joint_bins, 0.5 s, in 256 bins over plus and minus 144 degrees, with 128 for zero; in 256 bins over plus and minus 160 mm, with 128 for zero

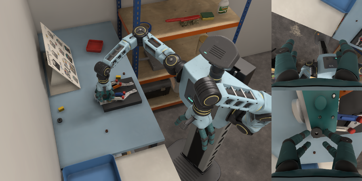R joints 62 99 -71 110 -86 76 41, 372 -464 93, 4 7 -100, -87 50 0, 34, tips 18 -25 131, 19 25 131, -19 24 131, -19 -25 131. L joints 162 15 -136 60 -26 115 -60, 412 166 533, 0 0 -100, 0 -100 0, 112, tips 19 66 131, 19 -66 131, -19 -66 131, -19 66 131. Torso joints 715. Base. Camera 927 424 1375, -43 -48 -76, -76 65 2

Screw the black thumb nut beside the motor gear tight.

126 128 130 128 128 132 73 54 128 132 128 128 123 128 128 124 128 128 131 128 128 128 128 128 128 128 128 255 128 128 128 128 128 128 128 128 128 128 128 128 128 128 128 128
